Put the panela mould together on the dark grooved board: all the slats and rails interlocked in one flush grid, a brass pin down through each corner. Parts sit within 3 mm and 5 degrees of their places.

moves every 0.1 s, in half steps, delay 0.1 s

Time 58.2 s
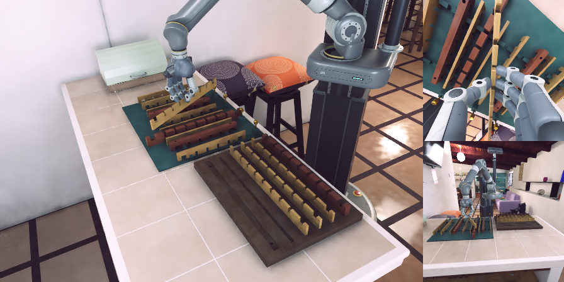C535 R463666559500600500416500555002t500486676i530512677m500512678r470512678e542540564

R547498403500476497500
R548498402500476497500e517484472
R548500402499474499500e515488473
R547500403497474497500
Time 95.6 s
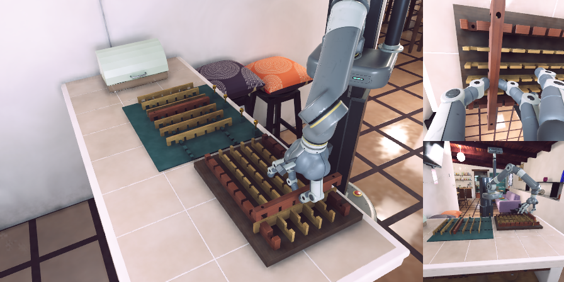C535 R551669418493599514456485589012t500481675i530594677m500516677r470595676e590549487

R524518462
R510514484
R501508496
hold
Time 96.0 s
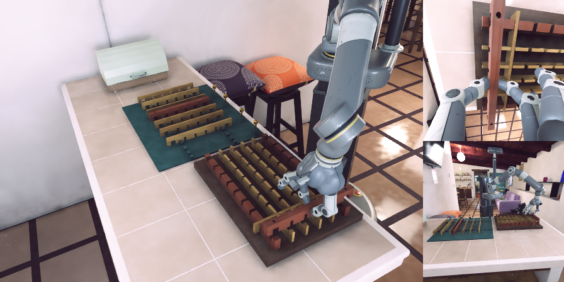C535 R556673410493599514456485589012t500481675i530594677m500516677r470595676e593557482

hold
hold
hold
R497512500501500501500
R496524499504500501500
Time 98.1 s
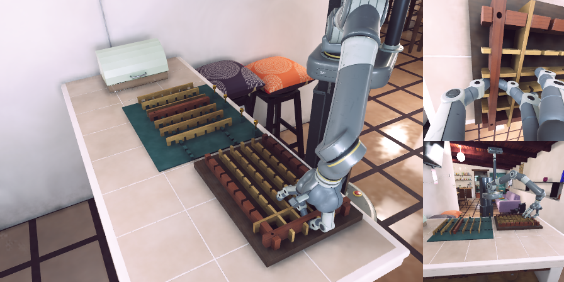C535 R555685410490598519457479588011t500482675i530594677m500517677r470595676e593567476

R500508500t500499500m500499500
Rt500498500m500501500
Rt500497500m500502499
Rt500496500m500502499
Rt500495500i500506497m500504500r500506497
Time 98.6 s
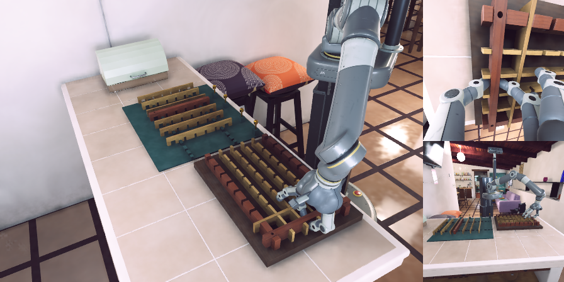C535 R555685410490598519457478587017t500479675i530595676m500520678r470595676e593568476

R501502501500500500500t500495500i500521488m500504500r500513493
Ri500521487r500523485
Ri500518489r500518489
Ri500513490r500515489
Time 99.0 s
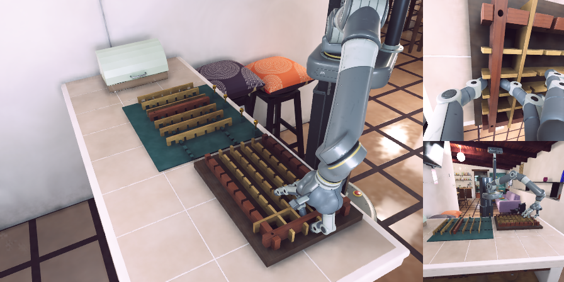C535 R555686410490598520457478587026t500474675i530615665m500524678r470615665e593568476

R500492500i500509493r500509493
R500480500i500506495m500500501
R496468504t500504501m500496501r500505495
R492460511
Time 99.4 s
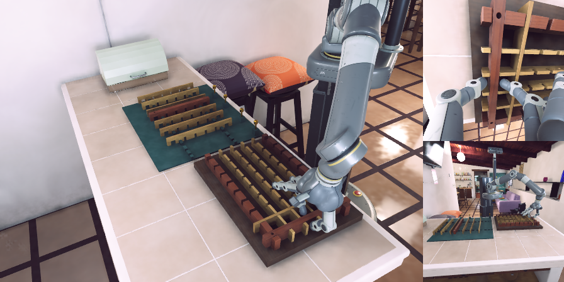C535 R555682411490598519457478588025t500474675i530624657m500524678r470620661e594565477

R481462531m500495500e488458524
R465476558t500502500m500498500
R450488580t500506498i500499501m500491497r500504496
R443496590t500504500i500500499m500498500r500506495
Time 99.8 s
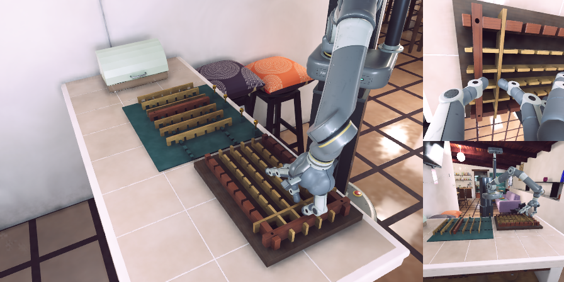C535 R550676419490598519457478587018t500477676i530625657m500519678r470619662e592558481

R442498594t500507498i500499501m500490497r500504496
R443500595t500501500i500501499m500502501r500506495
R443500595i500504496r500504496
R442500594i500503497
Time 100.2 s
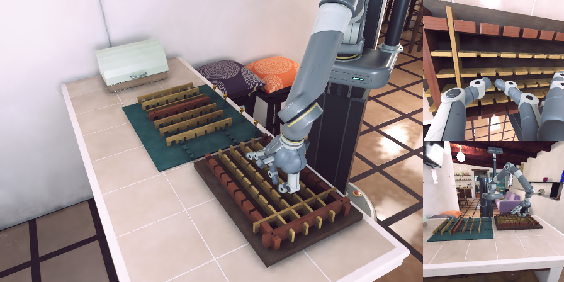C535 R537676440490598519457479588007t500482675i530623659m500514677r470621660e586547490

R442498594
R442498594i500503497r500504496e464474543
R442500594r500503497e462476544
R440500595e468480539
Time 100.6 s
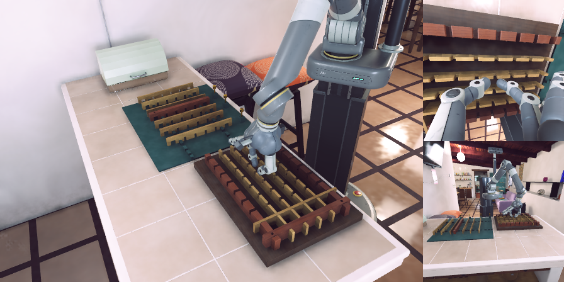C535 R524676461490598519457479588011t500482675i530622659m500517678r470621660e580540499

R442500594
R442500594
R442500594r500503497
R443500595
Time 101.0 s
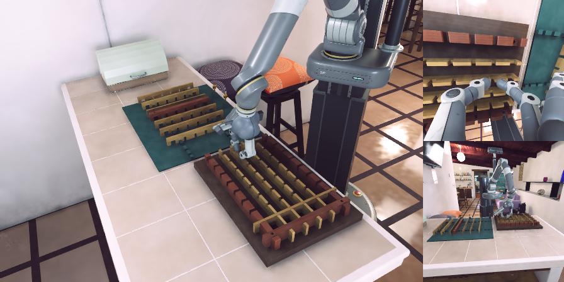C535 R509676484490598519457479587012t500482675i530622659m500517678r470620661e571536510

R443500595
R443498593499502499500r500503497
R442498594
R440500595500500500500r500503497
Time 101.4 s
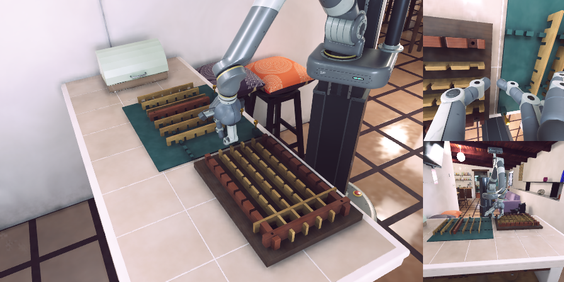C535 R498676503491598519457480588012t500482675i530622659m500517678r470619662e565535517

R443500593r500503497e465502547
R443500593r500503497e464504549
R443500593e465506544
R444504588e465510541
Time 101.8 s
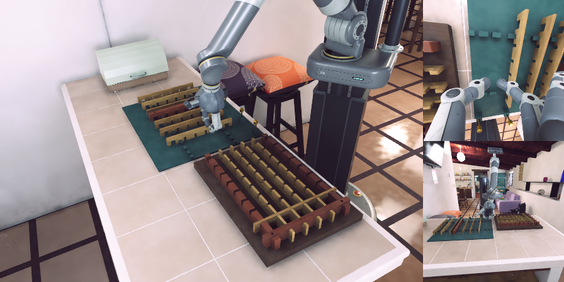C535 R485676523491598519457479588012t500482675i530622659m500517678r470616664e557535527

R456514571
R472528546
R488528521r500506495
R496516507
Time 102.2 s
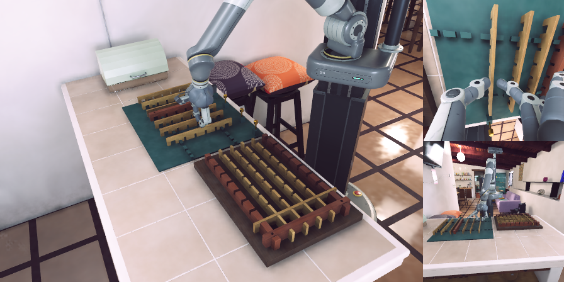C535 R477680537492598519457480588012t500482675i530622659m500517678r470616665e549539534

R499506501
Rr500505496
Rr500505496
Rr500505496
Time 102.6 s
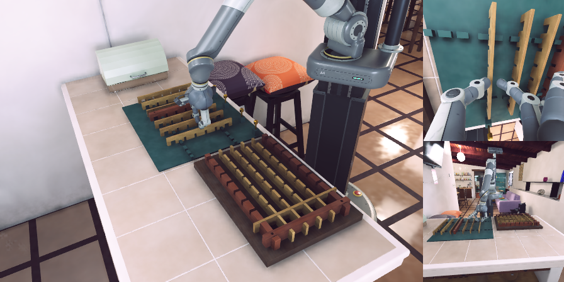C535 R477682537491598519457479588012t500482675i530622659m500517678r470619662e548540534

Rr500504496
Rr500503497
hold
R500510500
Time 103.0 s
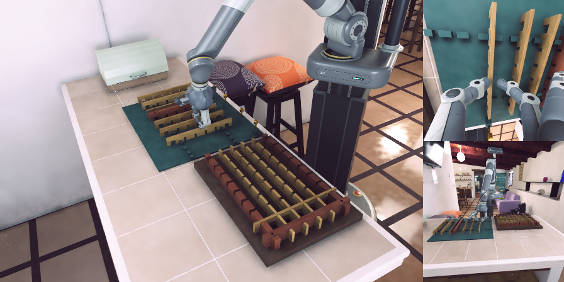C535 R477682537491598519457479588012t500482675i530622659m500517678r470624657e548540534

R499526499
R497532497
R499526499
R500514500
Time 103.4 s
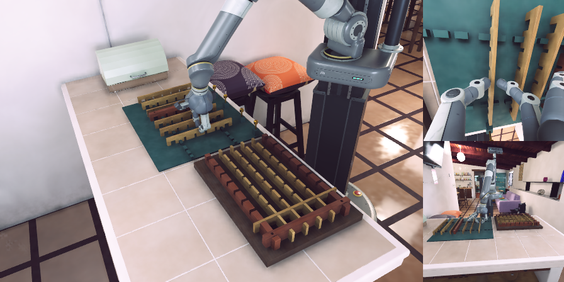C535 R476687537491598519457479588012t500482675i530622659m500517678r470624657e546543533

hold
R500500500
Rt500503500i500502498m500496500
Rt500504500m500495500
hold
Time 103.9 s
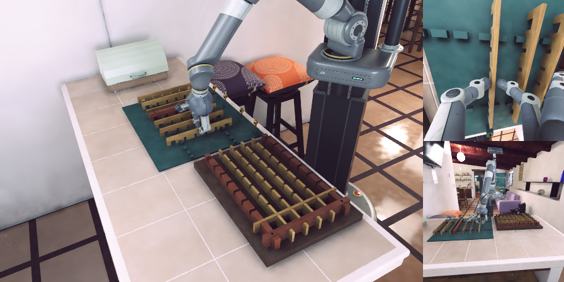C535 R476688537491598519457479588011t500482675i530622659m500517678r470624657e545544533

Rt500504500i500503497m500495500
Rt500502499m500495498
Rt500508496i500500499m500485493r500495505
Rt500515493i500497503m500475487r500493506
